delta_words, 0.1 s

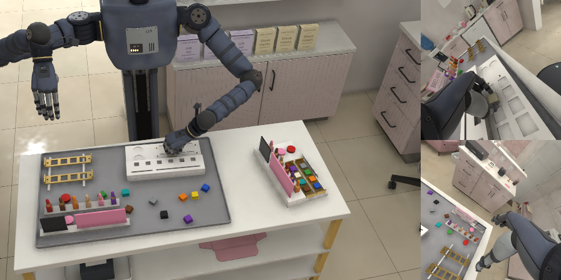R -445 1059 1193, 0 100 0, 22 0 -98, 96, tips 15 -12 123, 21 106 124, 4 106 125, -13 107 122, -28 104 102. L -78 1427 1349, -9 99 4, 99 9 15, 11, tips 15 -30 124, 15 -68 125, 6 -45 63, -10 -42 56, -22 -42 51. Base. Camera 1468, 3 71 70, 100 -5 0

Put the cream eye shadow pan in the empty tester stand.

L left 1 up 9 away 1 open 5t500504500i500496500m500500500r500500500l500500500 B500500500
